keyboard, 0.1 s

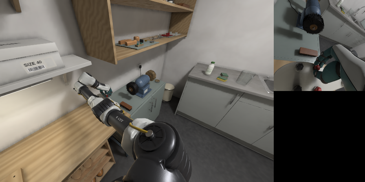R -246 510 622, 1 100 0, 89 -1 45, 10, tips 15 32 124, 24 57 126, 6 59 126, -10 43 56, -22 42 51. Base. Camera 1535, 0 60 80, 100 -1 0

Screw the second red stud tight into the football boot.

> f1 w1 q1 z6 thumb 0 -2 0 index 0 3 0 middle 0 2 0
